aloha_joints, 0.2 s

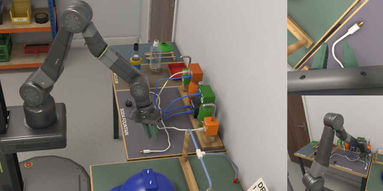R joints 21 36 91 -17 35 123, 538 -292 97, 23 -26 -94, -70 62 -35, 26. Torso joints 356. Base. Camera 267 -1474 1209, 15 79 -60, 99 -16 3
[0.370, 0.637, 1.593, -0.289, 0.612, 2.146, 0.24, 0.356, 0.000, 0.000, 0.000]

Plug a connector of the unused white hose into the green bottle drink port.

[0.389, 0.656, 1.522, -0.191, 0.785, 2.377, 0.25, 0.356, 0.000, 0.000, 0.000]
